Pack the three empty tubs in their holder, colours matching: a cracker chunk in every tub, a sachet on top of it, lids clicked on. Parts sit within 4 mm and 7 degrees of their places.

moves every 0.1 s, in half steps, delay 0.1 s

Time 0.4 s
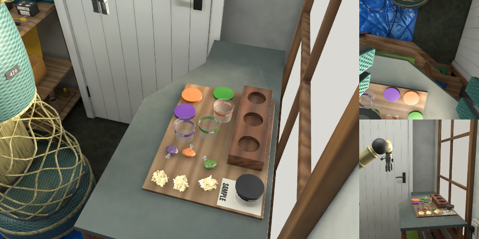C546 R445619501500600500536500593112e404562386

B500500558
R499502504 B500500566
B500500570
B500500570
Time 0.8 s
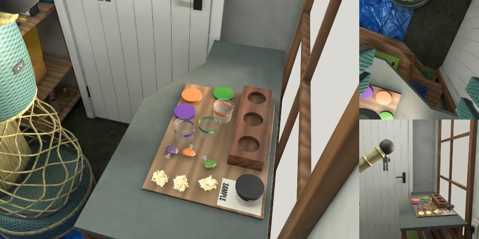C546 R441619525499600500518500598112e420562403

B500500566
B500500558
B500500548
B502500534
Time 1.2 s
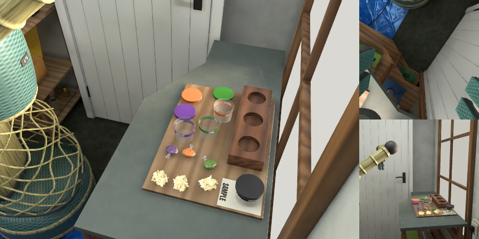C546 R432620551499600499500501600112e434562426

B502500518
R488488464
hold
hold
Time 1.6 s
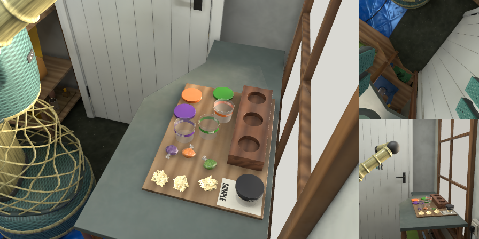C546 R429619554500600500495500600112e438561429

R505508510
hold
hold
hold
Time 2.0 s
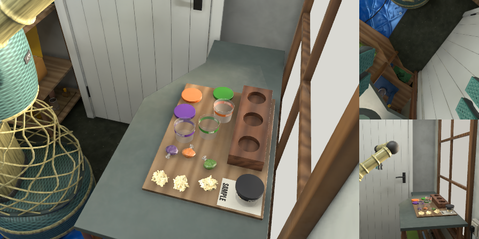C546 R429619555499600499495501600112e438562431

hold
hold
R494498483503500499474
R511510483500504500500
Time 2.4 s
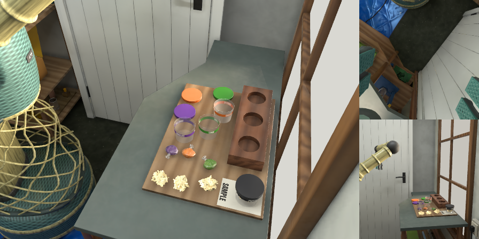C546 R429619554500600500495500600112e437561428

R528518470497512501500
R547524443500520500500
R557528421500526500500
R560530411500534500500
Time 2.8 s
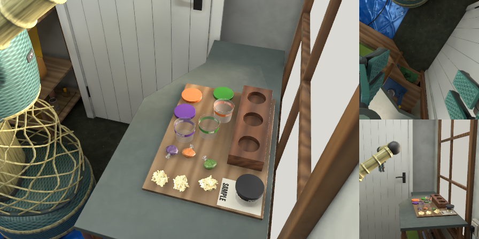C546 R437623546500600499506501600086e438563421

R563536415500542500500
R566536420500548500500
R564536419500554500500
R563534415498556499500
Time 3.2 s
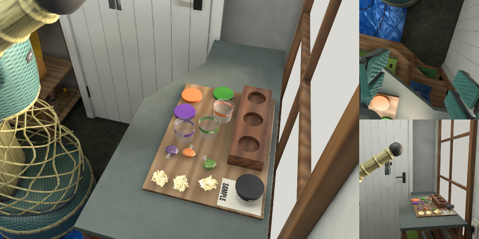C546 R451631528499600500538501593086e437567404

R563534415498556499500
R565534417499556497500
R564536419499556497500
R563536416501556498500
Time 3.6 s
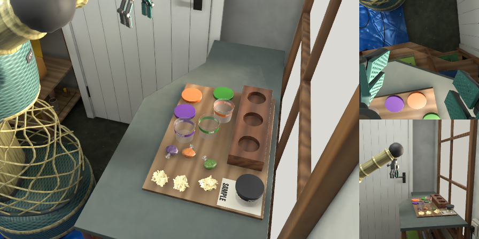C546 R465638510499600499573501568086e433569390

R563536416500556500500
R563536415500556500500
R565538417499556497500
R564538419499556497500
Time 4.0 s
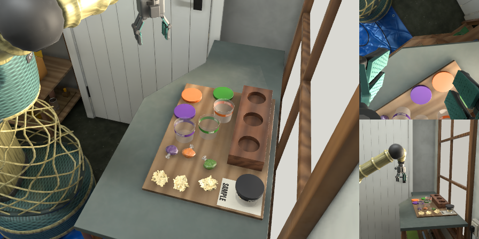C546 R479646492499600500595501532086e430572378

R562538418498556499500
R563540416498556499500
R563540416501556498500
R562540418501556498500
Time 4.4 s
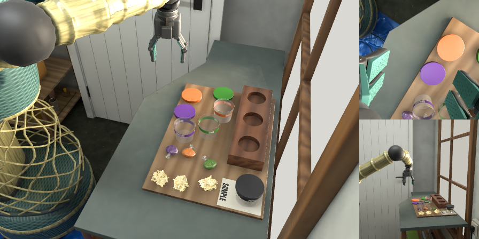C546 R493655475499600499599501489086e427575370

R563540416499556497500
R564540419499554497500
R563540421499552497500
R561544420498548499500
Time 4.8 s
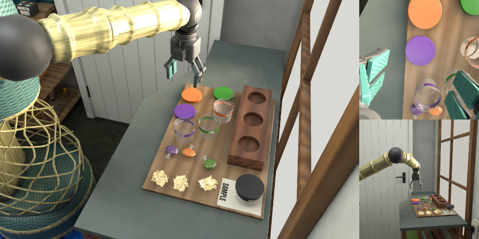C546 R507663458499600500587500450086e426579365

R561546420500542500500
R561548422501534498500
R557548425499528497500
R543544441499520497500
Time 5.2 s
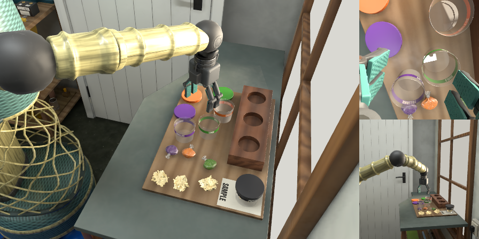C546 R521673441499600500568501426086e427585363

R527538461499512497500
R511522481
hold
hold
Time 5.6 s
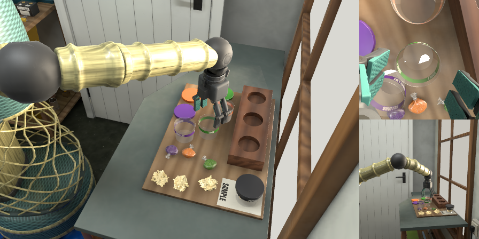C546 R526680434500600499562500421086e429590362

hold
R501522503500506500500
R502544507500512500500
R502552507500510500500
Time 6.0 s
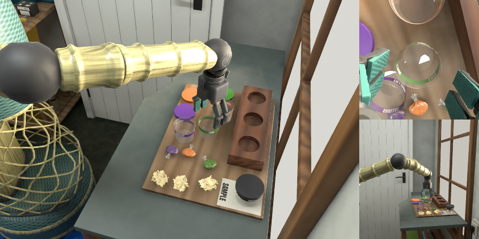C546 R526682434500600499559499419086e430590363

R502546505500506500500
R501534503
R499522502
R499512502
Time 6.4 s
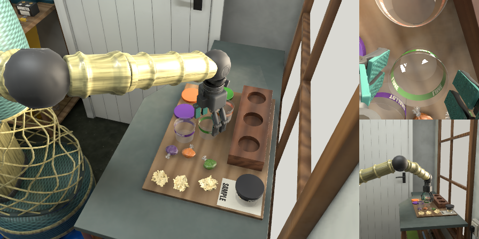C546 R526691435500600499556500417086e433593365

hold
R500502500
hold
hold
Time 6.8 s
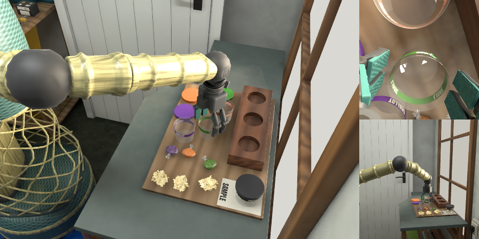C546 R527692435500600499556499417086e434594366

hold
R497500497
hold
hold
hold
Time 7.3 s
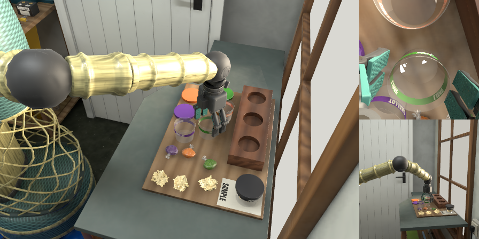C546 R527692435500600499556499417086e434594366

R498500495500500500476
hold
hold
hold
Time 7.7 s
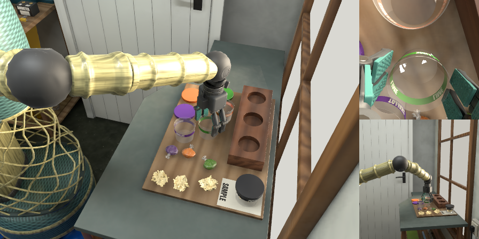C546 R527692435500600499556499417069e434594366

hold
hold
hold
hold
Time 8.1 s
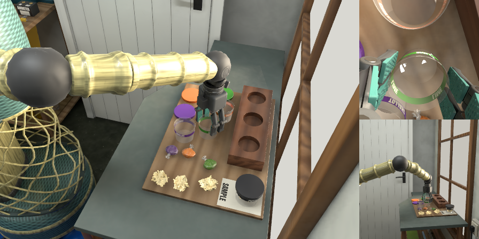C546 R527692435500600499556499417067e433594365

hold
R497480497
R497454497
R497422497
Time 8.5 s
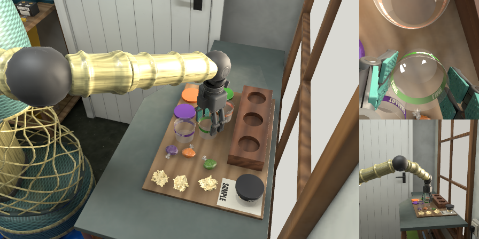C546 R527690435499600499556499417067e432593364

R500404496501504498500
R513408499501518498500
R532424505501534498500
R562458516500554496500
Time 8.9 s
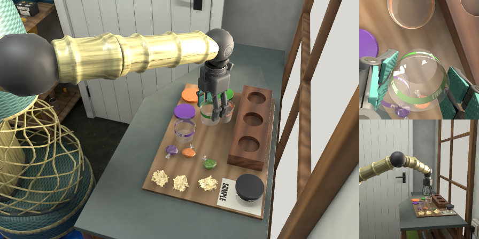C546 R528672435501600499551499414067e428586364

R588488526498570493500
R601516533500576494500
R608530537501576492500
R608540537502576490500
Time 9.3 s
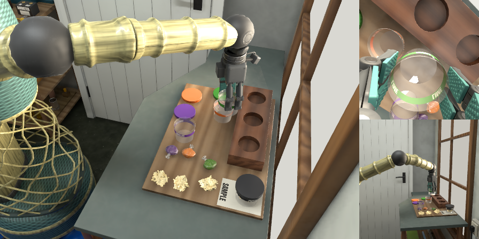C546 R544666438503600499505499400067e438585381

R602540535502574490500
R580532527501558492500
R557520514500540494500
R524506498502520494500
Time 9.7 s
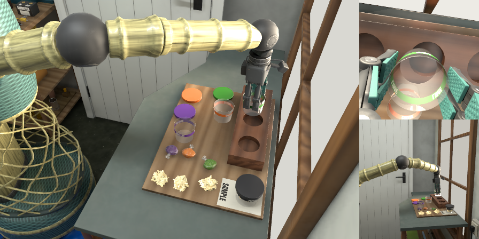C546 R565673446507600497455501411067e450594401

R497496484
R485488471503502497500
hold
R498502499
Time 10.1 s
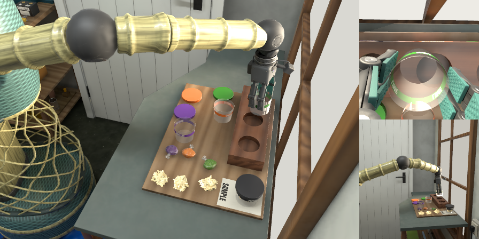C546 R568673446510600497447503415067e450594400

R496496500499508502500
R486486491500522500500
R473486464504544501500
R460488434507560505500
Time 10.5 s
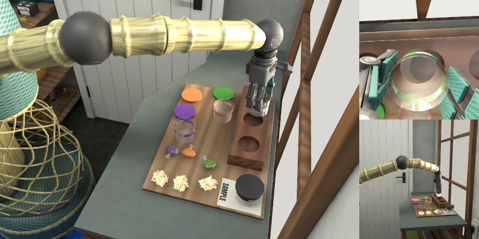C546 R566672443509600497440503420067e449592400

R457492408509568505500
R459496391509572505500e486486480
R469506393506574507500
R483514413505568508500
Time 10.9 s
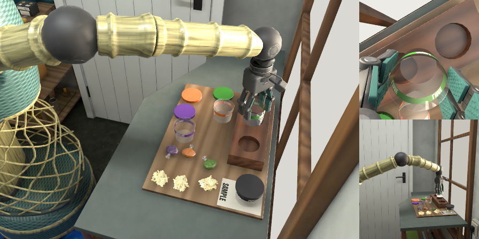C546 R559670427505600498409503458067e442586387

R492522440504554508500
R497526467500538504500
R500518489499522502500
hold
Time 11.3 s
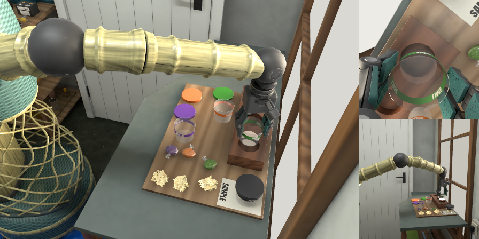C546 R556674412500600501400500499067e441588384

hold
hold
hold
hold
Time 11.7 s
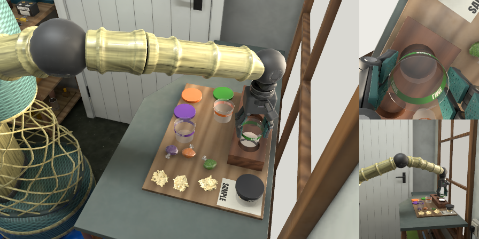C546 R556674413499600500400499502067e442589385

R494500487
R491498484
hold
R490496481
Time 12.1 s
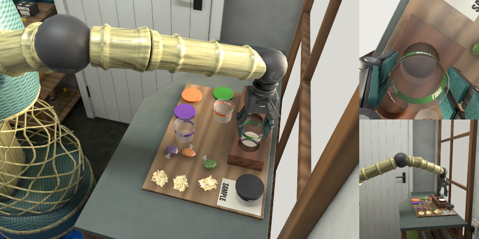C546 R557675414499600500400499502066e440588382

hold
hold
R500514504
R504524508
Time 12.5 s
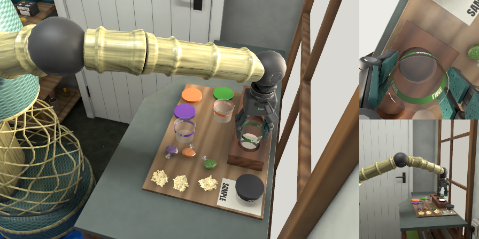C546 R556674411500600501400500502066e440588381

R504532508
R502530505
R501528503
R500526500
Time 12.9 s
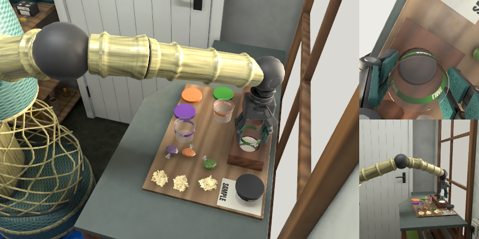C546 R556680412499600501400499502066e442590383

R498520499
R497512497
R495506496
hold
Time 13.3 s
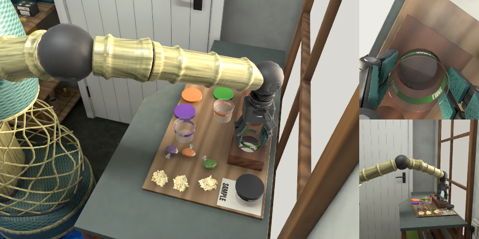C546 R557684412499600500400499502067e442592383

hold
R496506494500500500519
hold
hold
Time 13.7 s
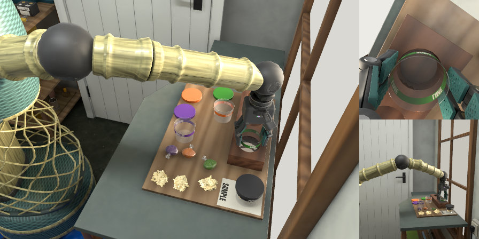C546 R557684412499600500400499502067e442592382

hold
hold
hold
hold
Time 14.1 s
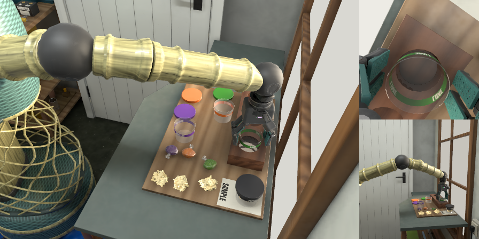C546 R556684412499600500400499502086e442592381

hold
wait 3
R498502499
R497502501
hold
